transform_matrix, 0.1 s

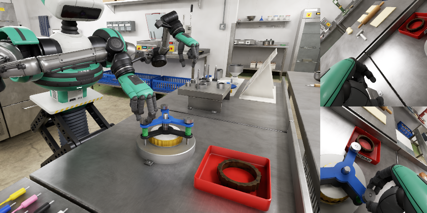R 540 -86 125, 0 0 -100, 100 -10 0, 18, tips 12 29 124, 25 63 125, 6 61 124, -10 43 56, -22 42 51. L 489 282 238, 7 -1 -100, -100 6 -7, 20, tips 15 -23 124, 15 -71 126, 6 -44 74, -10 -41 66, -22 -39 59. Base. Camera 905 -506 369, -55 76 -35, 81 58 0
right matrix: 0.100 0.995 -0.001 0.540 0.995 -0.100 -0.002 -0.086 -0.002 -0.001 -1.000 0.125; gripper: 0.018; thumb: 0.012 0.029 0.124; index: 0.025 0.063 0.125; middle: 0.006 0.061 0.124; ring: -0.010 0.043 0.056; little: -0.022 0.042 0.051
left matrix: -0.063 -0.996 0.069 0.489 -0.998 0.063 -0.005 0.282 0.001 -0.069 -0.998 0.238; gripper: 0.020; thumb: 0.015 -0.023 0.124; index: 0.015 -0.071 0.126; middle: 0.006 -0.044 0.074; ring: -0.010 -0.041 0.066; little: -0.022 -0.039 0.059
base: 0.000 0.000 0.000

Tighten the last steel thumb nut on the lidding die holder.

right matrix: 0.101 0.995 -0.002 0.541 0.995 -0.101 -0.001 -0.083 -0.001 -0.002 -1.000 0.126; gripper: 0.004; thumb: 0.016 0.037 0.122; index: 0.024 0.060 0.124; middle: 0.006 0.058 0.123; ring: -0.011 0.044 0.056
left matrix: -0.063 -0.996 0.068 0.489 -0.998 0.063 -0.006 0.283 0.002 -0.069 -0.998 0.237; index: 0.015 -0.072 0.126; ring: -0.010 -0.040 0.066; little: -0.021 -0.039 0.059
base: 0.000 0.000 0.001
